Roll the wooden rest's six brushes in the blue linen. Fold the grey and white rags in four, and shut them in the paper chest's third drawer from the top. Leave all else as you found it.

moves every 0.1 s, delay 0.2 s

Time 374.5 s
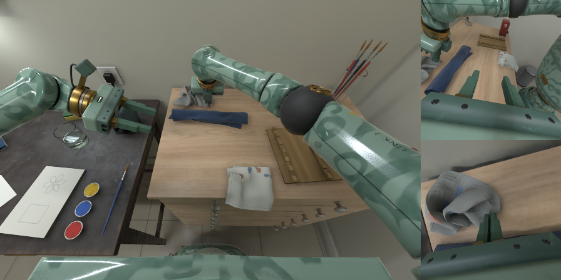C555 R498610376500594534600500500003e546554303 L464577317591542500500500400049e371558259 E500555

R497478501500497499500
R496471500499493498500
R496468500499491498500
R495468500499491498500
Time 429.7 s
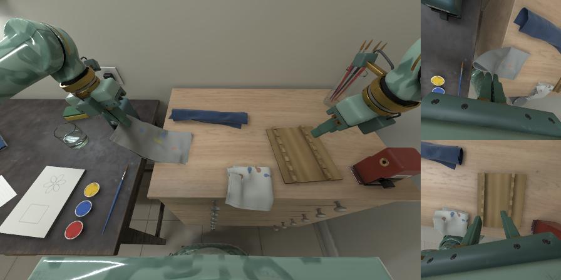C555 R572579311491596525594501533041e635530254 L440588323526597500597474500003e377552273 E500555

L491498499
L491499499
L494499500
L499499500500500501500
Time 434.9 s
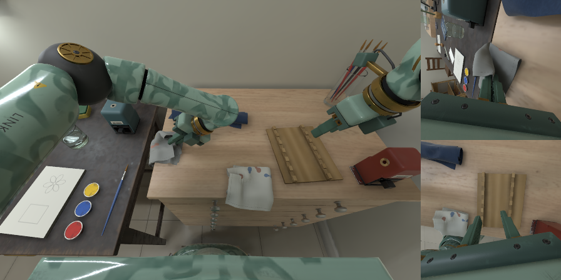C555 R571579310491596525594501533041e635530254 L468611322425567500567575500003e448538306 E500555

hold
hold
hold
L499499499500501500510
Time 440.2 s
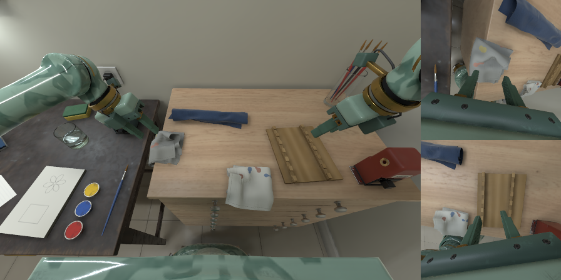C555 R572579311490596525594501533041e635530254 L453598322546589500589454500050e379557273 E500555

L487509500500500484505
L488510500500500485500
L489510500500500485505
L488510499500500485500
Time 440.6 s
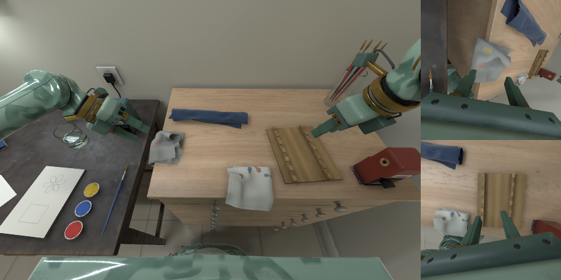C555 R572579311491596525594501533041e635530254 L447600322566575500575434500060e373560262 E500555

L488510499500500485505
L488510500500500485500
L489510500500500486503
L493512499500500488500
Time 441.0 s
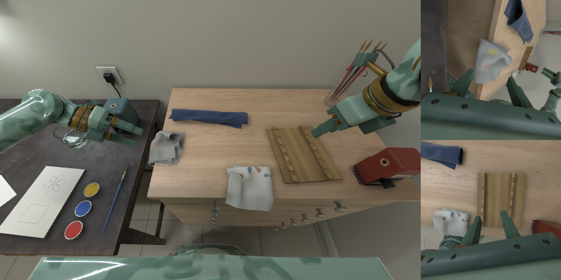C555 R572579311491596525594501533041e635530254 L442605322581559500559419500070e371563256 E500555

L497513499500500489503
L499514500500500490500e509519499
L499514500500500491504e511521499
L500513500500500491500e512523499
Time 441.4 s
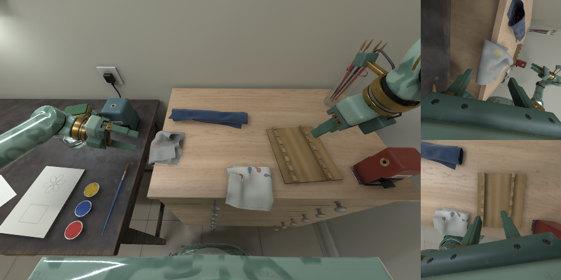C555 R572579311491596525594501533041e635530254 L439610322590543500543410500076e373568254 E500555

L500513499500500491500e512522499
L500508499e508514499
hold
hold
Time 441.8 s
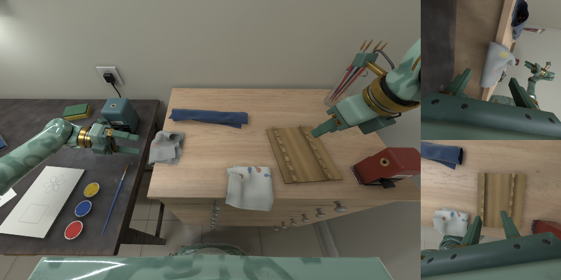C555 R572579310491596524594501533041e635530254 L439616322595531500531405500080e378577254 E500555

L500500500500500500500
hold
hold
L506501498e503505498
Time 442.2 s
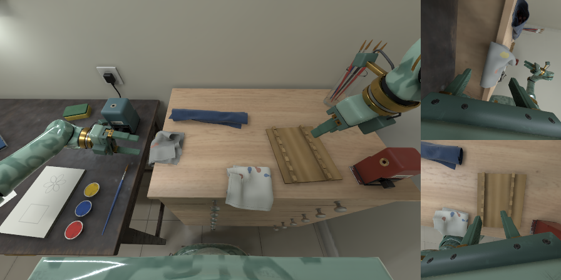C555 R572579311491596525594501533041e635530254 L439616323595531500531405500080e379579254 E500555

L511504497e506511497
L514505497e506511497
L514505497
L514504497
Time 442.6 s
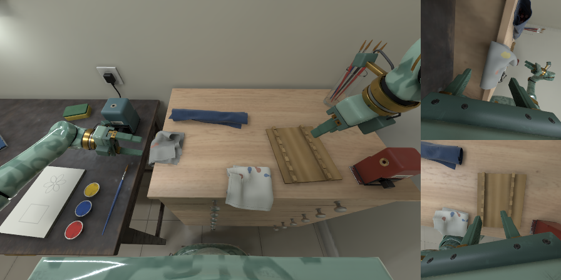C555 R572579311491596524594501533041e635530254 L442617322595531500531405500080e380581253 E500555

L514504496
L514503498
L513502499
L513500500
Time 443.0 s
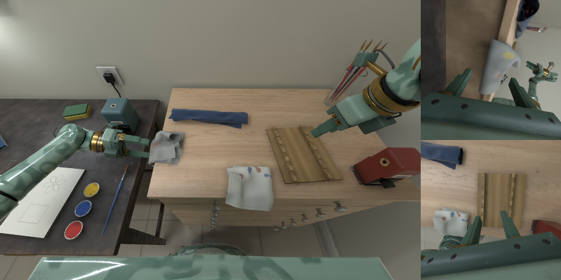C555 R572579311491596525594501533041e635530254 L448619321595531500531405500080e381583252 E500555

L513500499
L513500500
L512500500
L512499500
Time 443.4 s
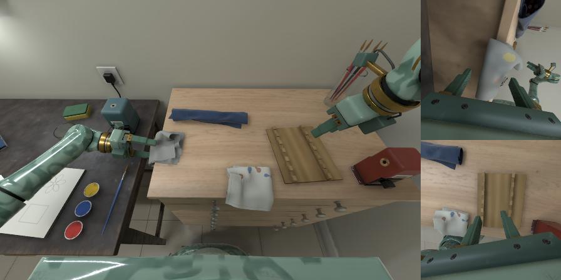C555 R572579311491596525594501533041e635530254 L453619321595531500531405500080e383585253 E500555

L512499499500500500497
L508498499
L502497500
L499496500
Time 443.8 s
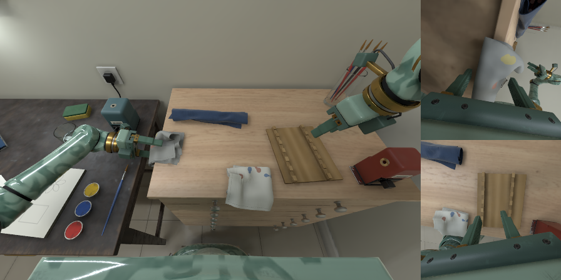C555 R572579311491596525594501533041e635530254 L458619321595531500531405500077e385587253 E500555

L498496499500500500494
L497496499
L496496500500500500495
L495497500
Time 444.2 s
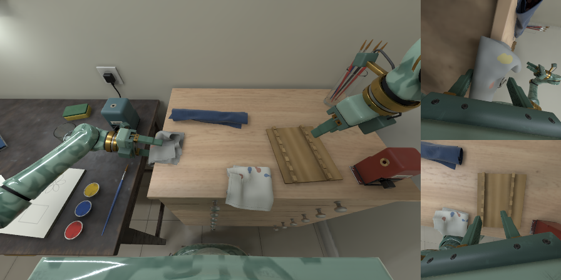C555 R572579311491596525594501533041e635530254 L458618321595531500531405500071e384586253 E500555

L495497500501500500494
L495497499
L495496499500500500494
L495496500
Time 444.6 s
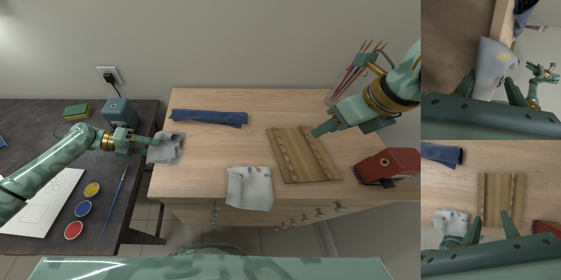C555 R572579311491596525594501533041e635530254 L456617321595531500531405500060e383585253 E500555

L496495500500500500494
L496494500
L497494499500500500494
hold
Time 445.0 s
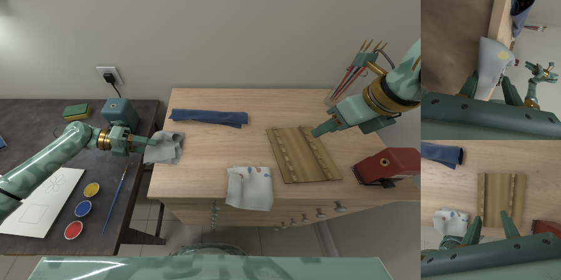C555 R572579311491596525594501533041e635530254 L454615321595531500531405500048e382584253 E500555

hold
hold
L500499500
L500499500500500500494
L500501500
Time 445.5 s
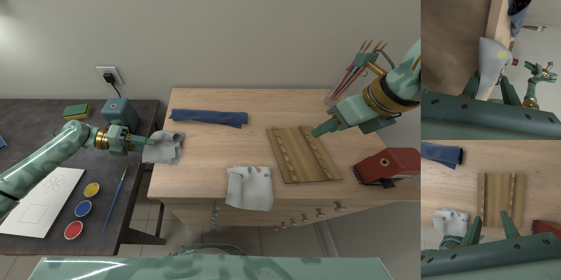C555 R572579311491596525594501533041e635530254 L453614321595531500531405500042e381583252 E500555

L499502500500500500494
L499503499
L499503499500500500494
L499503500
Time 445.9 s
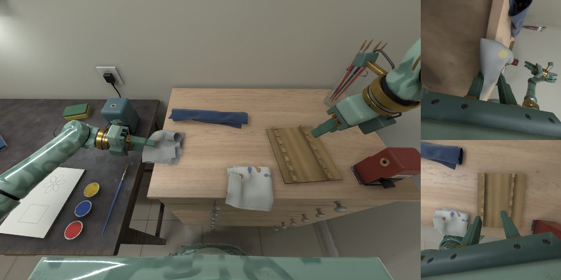C555 R572579311491596525594501533041e635530254 L453614321595531500531405500030e381583253 E500555

L499501500500500500494
L499501500
L499501499500500500494
hold
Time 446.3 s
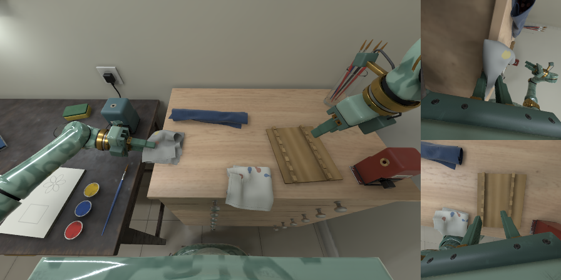C555 R572579311491596525594501533041e635530254 L453615321595531500531405500018e382584253 E500555

L500501500
L500501500500500500496
L500500500
L500499500500500500497
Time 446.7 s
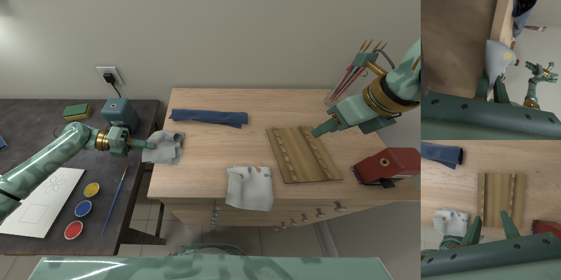C555 R572579311491596525594501533041e635530254 L453616321595531500531405500007e382584253 E500555

hold
L499501499500500500504
L499501499500500500497
L500500500500500500497
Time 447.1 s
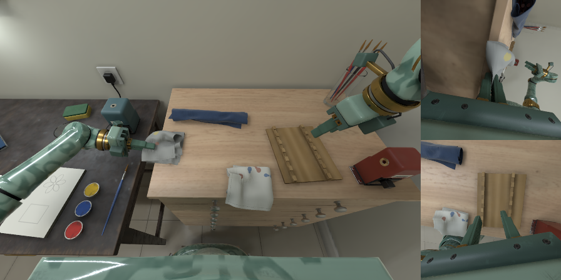C555 R572579311491596525594501533041e635530254 L453616321595531500531405500004e382584253 E500555

hold
hold
hold
L500501499500500501504
hold
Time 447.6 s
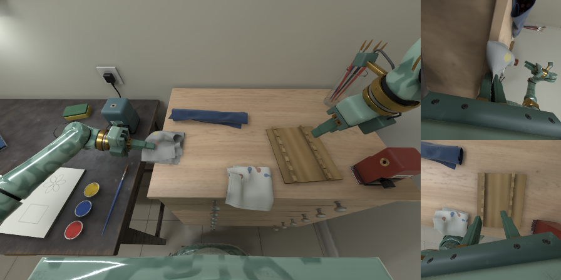C555 R572579311491596525594501533041e635530254 L453616321595530500530405500003e382584253 E500555

hold
L500496499500500504500
L500491499500500507500
L501488500500500508500
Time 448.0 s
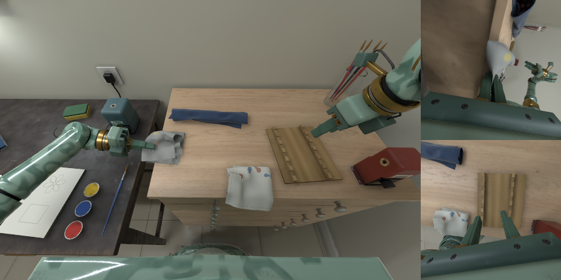C555 R572579311491596525594501533041e635530254 L453616321595531500531405500004e382584253 E500555

L501487500500500508500
L501487500500500508500
L501487499500500508500
L503485499500500510500
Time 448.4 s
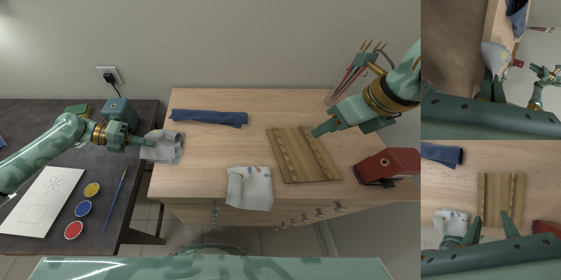C555 R572579311491596525594501533041e635530254 L453611321591542500542409500004e379579253 E500555

L505484499500500513500
L506483499500500514500
L506483498500501514500
L506483498500501515500
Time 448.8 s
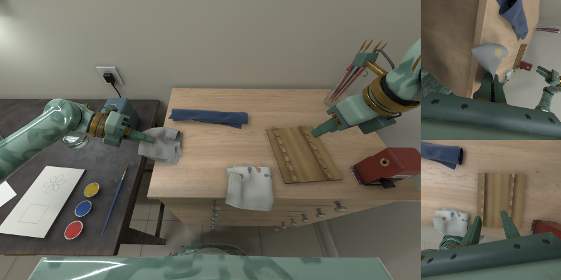C555 R572579311491596525594501533041e635530254 L455605321583556500556417500004e376573256 E500555

L506483499500500515500
L506483499500500514500
L506483498500500514500
L506482497500500514500
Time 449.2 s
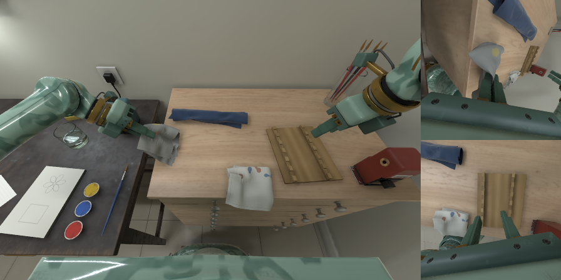C555 R572579311491596525594501533041e635530254 L457598320569572500572431500004e376567262 E500555

L507482497500500514500
L508482497500500514500
L507482497500500514500
L507482496500500514500
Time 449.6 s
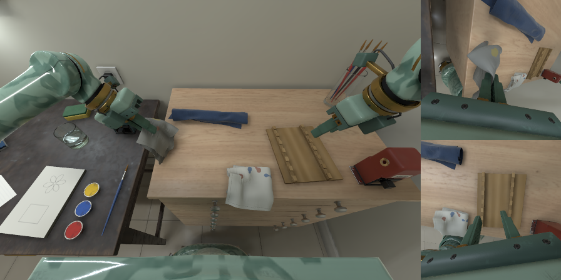C555 R572579311491596525594501533041e635530254 L460591319553585500585447500004e378561271 E500555

L507482496500500513500
L507481496500500513500
L507482497500500513500
L505489498500500509500
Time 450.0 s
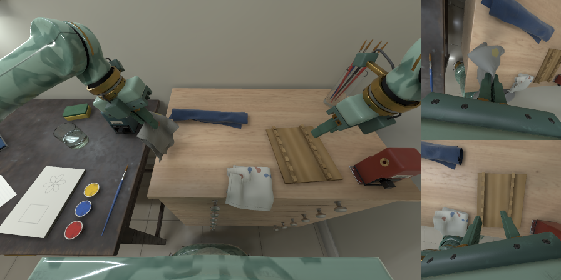C555 R572579311491596525594501533041e635530254 L463583318535594500594465500004e384553280 E500555

hold
hold
L499499499
hold
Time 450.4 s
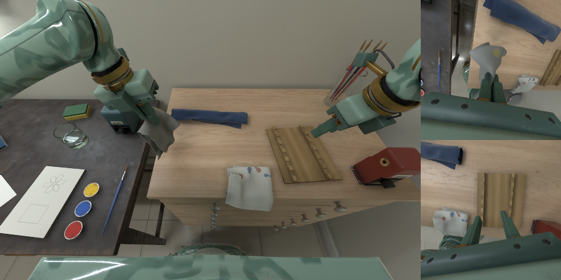C555 R571579311491596525594501533041e635530254 L464579317525597500597475500004e388546287 E500555

hold
hold
hold
hold
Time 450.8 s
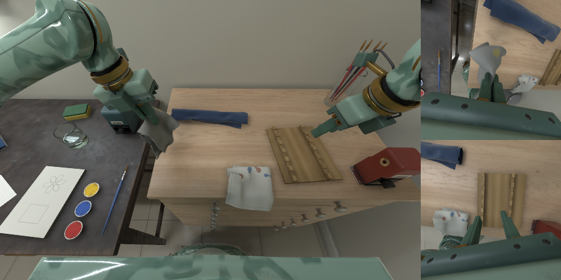C555 R572579311491596525594501533041e635530254 L464579317526597500597474500004e388546286 E500555

hold
hold
E499501
E488501
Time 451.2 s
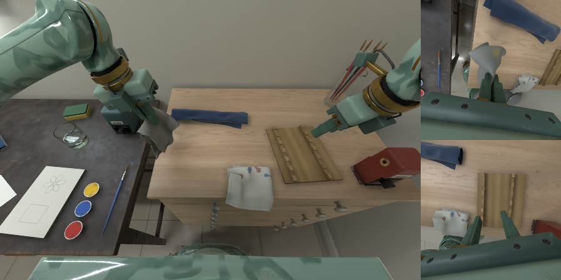C555 R572579311491596525594501533041e635530254 L464579317526597500597474500004e388546286 E500555

E465500
E434500
E402500
E374500
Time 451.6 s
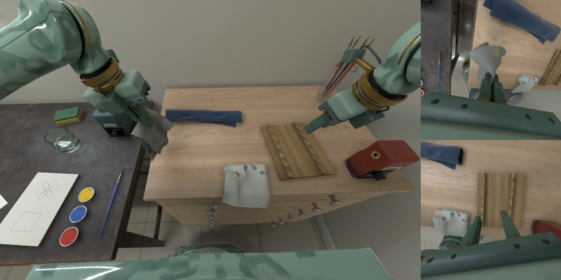C555 R565579316489596524592501540041e633530264 L458579314526597502596474507004e384546278 E496555

E353500
E340500
E337500
E342500
